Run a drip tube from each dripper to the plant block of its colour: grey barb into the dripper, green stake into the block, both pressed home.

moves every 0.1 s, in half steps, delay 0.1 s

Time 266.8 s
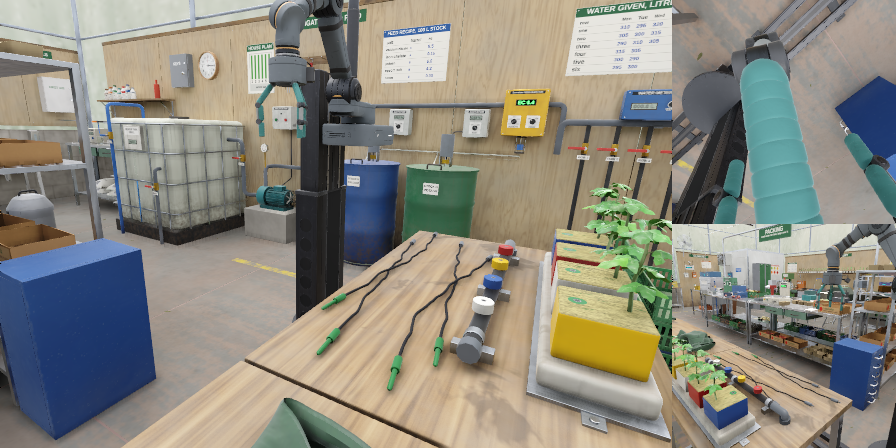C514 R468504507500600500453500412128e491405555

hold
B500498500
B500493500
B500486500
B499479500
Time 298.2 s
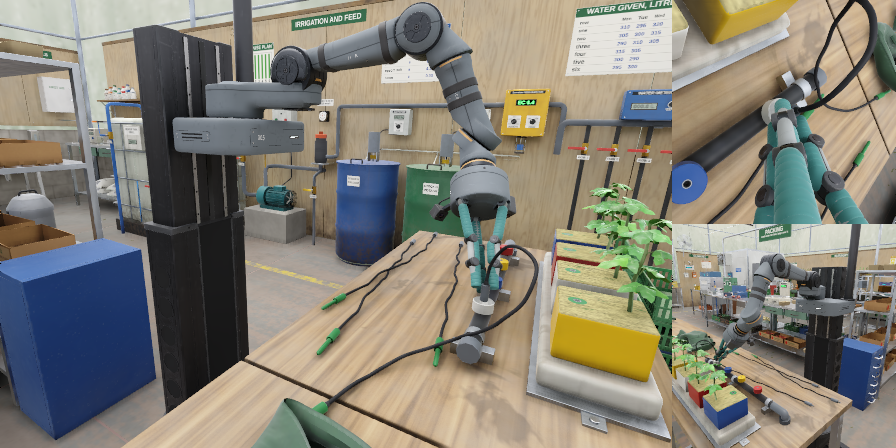C514 R562556386489574434487433427014e542451448

hold
hold
R500500500
R501498502500500500514
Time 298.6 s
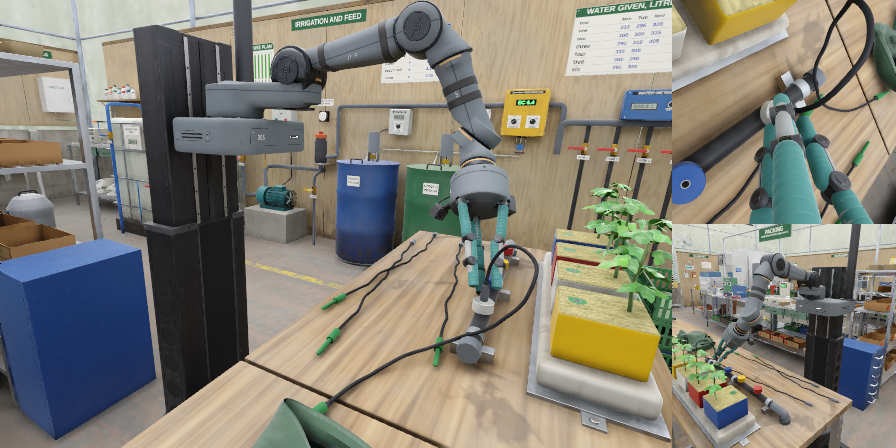C514 R562556386489574434487433427026e542450447

R504486512
R505474522500500500517
R504464529
R504462529
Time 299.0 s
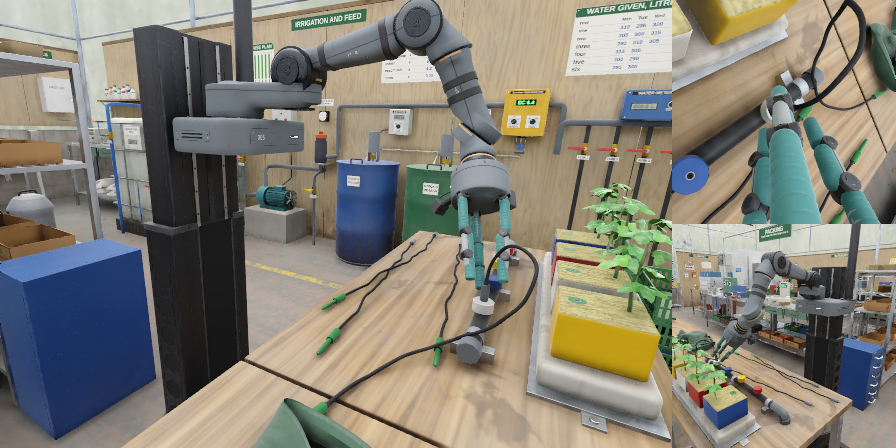C514 R563553388489574434487433427045e542448449

R504472521
R502486513
R500496504
hold
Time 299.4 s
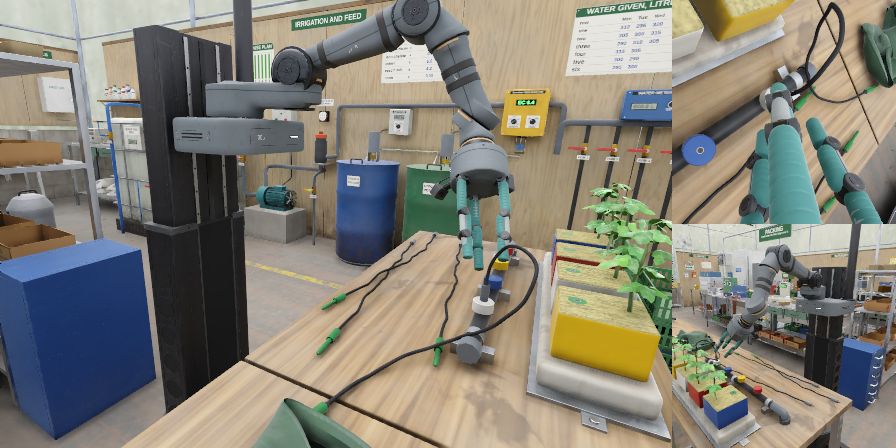C514 R563546393489574434487433427046e541442453

hold
hold
R499488512502500508506
R498474530505500515500
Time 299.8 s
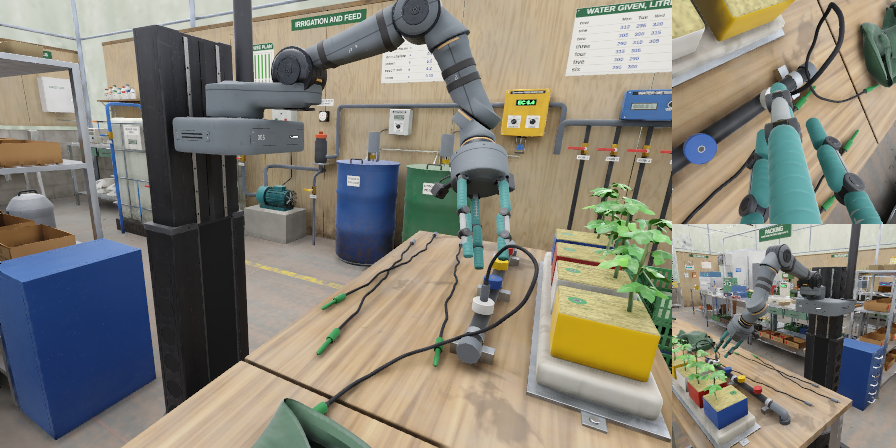C514 R563546393488574434487433427046e541442453

R493456553509498518500
R484444566509498518500
R462438553507500519500
R440444528508500521500
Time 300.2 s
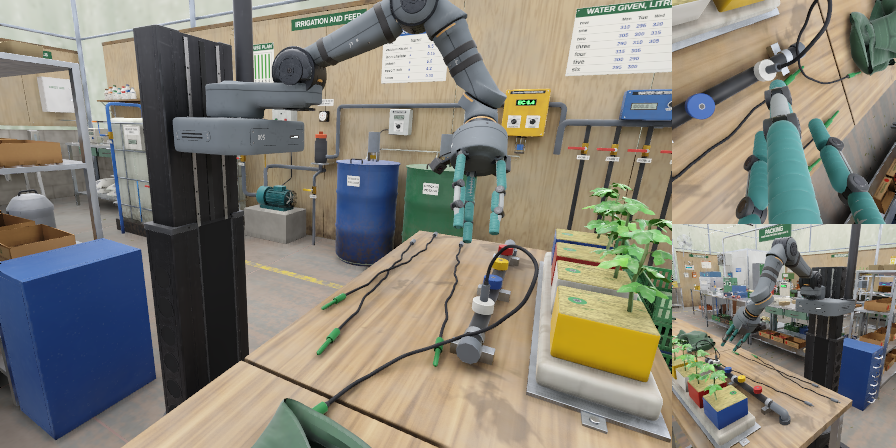C514 R561536404480576438497437423052e541436460

R425464484508500521500
R419482451508500521500
R420496431509500522500
R425504428509500522500
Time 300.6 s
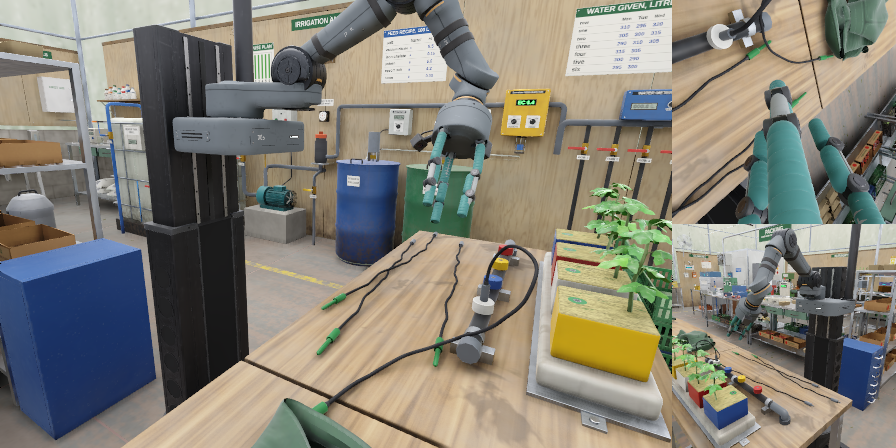C514 R546529400469576443507441419052e535427457

R428512429508500521500
R431518430507500519500
R432528432507500519500
R434540432508500521500
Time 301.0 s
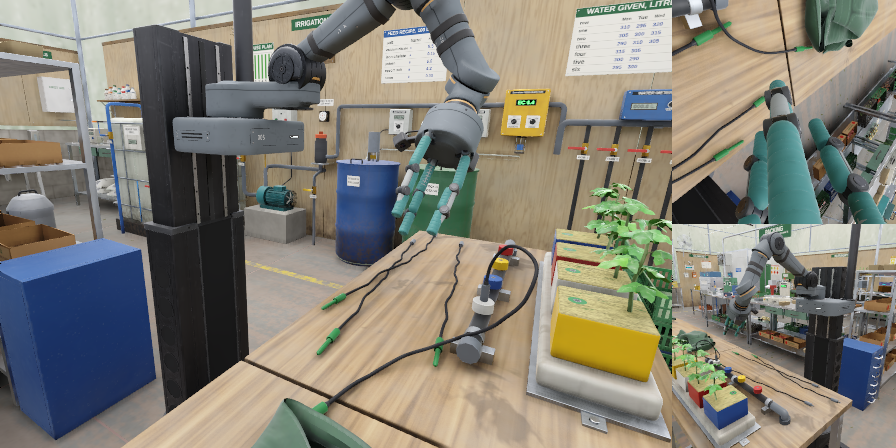C514 R530532385458574447515449416052e531429443

R441550438508498521500
R447554444507498519500
R458550456507498519500
R469542466506498517500
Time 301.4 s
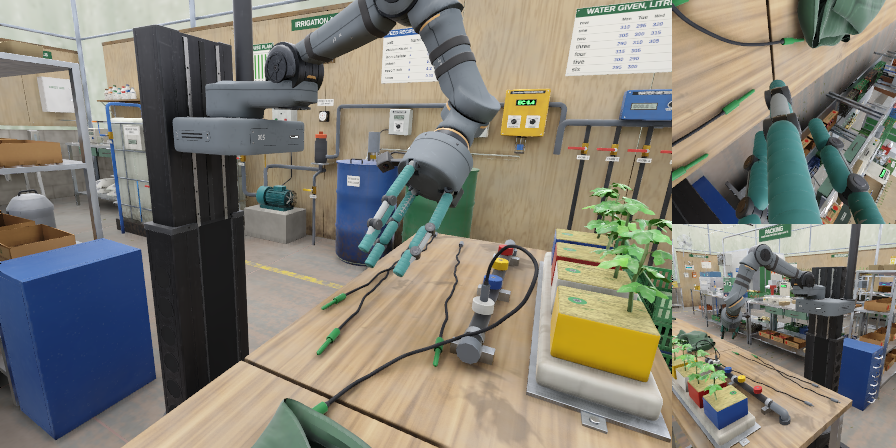C514 R517542372447570452522457413052e530440428

R482530478506498512500
R491518487505500509500
R495508496
hold
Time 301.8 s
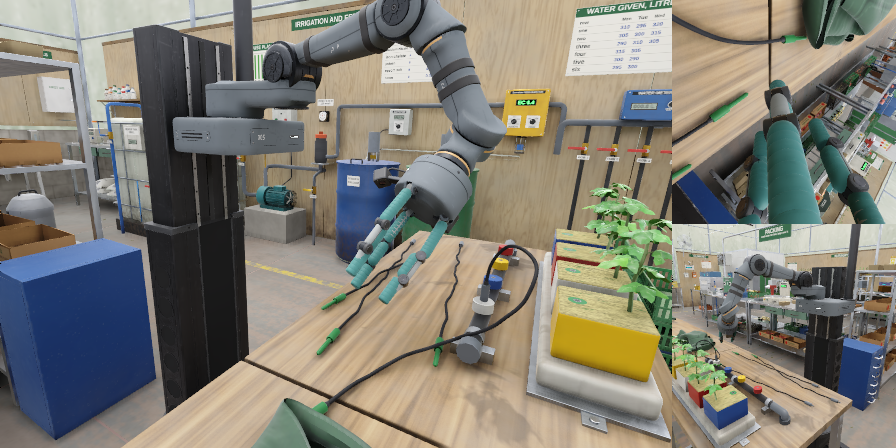C514 R514548367441567455527463411052e530450422

hold
hold
R502500499
R498502496500498500500
R482506478500492500500
